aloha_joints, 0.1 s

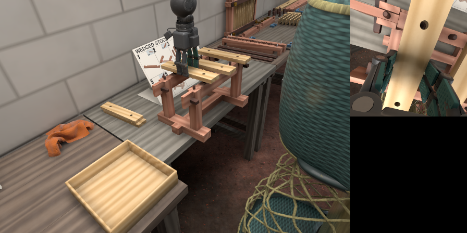R joints 151 3 42 120 -31 -44 66, 537 74 1056, 0 0 -100, -8 -100 0, 51. Torso joints 619. Base. Camera 37 747 1438, 54 -61 -59, -79 -60 -10
[2.639, 0.057, 0.732, 2.093, -0.547, -0.770, 1.146, 0.46, 0.619, 0.000, 0.000, 0.000]

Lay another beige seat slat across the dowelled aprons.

[2.635, 0.052, 0.727, 2.096, -0.550, -0.759, 1.147, 0.37, 0.619, 0.000, 0.000, 0.000]
